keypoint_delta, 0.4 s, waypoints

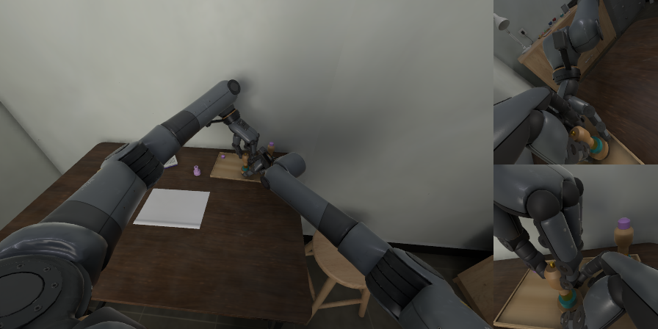R 5 528 568, -73 68 12, 27 12 96, 17, tips 18 23 123, 25 68 125, 6 45 64, -13 42 57. L -2 462 572, 1 100 -1, -91 1 41, 9, tips 19 -29 123, 25 -63 125, 6 -45 63, -14 -43 56. Base. Head 21 41. Camera 553, 0 66 75, 100 0 0

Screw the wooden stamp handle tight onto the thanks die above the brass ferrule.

R501500500504502514495498486t502522494i498478492m500500500r500500500 L501503501508500500487501500t503466486i497533484m500500500r500500500 B500500500 E501500
